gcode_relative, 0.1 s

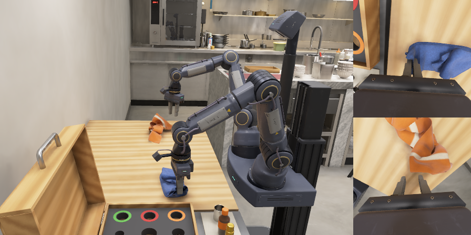R 443 -349 952, 2 -3 -100, 71 -71 3, 34. L 459 321 882, 0 2 -100, 14 -99 -2, 4. Base. Camera 555 1242 1485, -8 -94 -33, -100 7 3

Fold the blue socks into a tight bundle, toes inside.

T1 G91 G1 X-0.3 Y-0.3 Z0.1
T2 G91 G1 X1.5 Y-10.9 Z10.5 A3.5 B0.3 C0.0 S0.0
